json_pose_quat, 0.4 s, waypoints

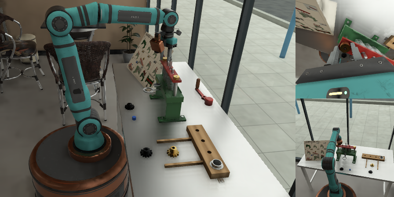R 508 76 261, 0 0 -100, 65 -76 0, 37. Base. Camera 156 -1301 810, 16 85 -50, 99 -16 5
{"arm": {"position": [0.508, 0.076, 0.261], "rotation": [0.001, 0.939, 0.344, -0.001], "gripper": 0.037}, "base": [0.000, 0.000, 0.000]}

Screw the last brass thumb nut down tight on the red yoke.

{"arm": {"rotation": [0.000, 0.647, 0.762, -0.002]}}
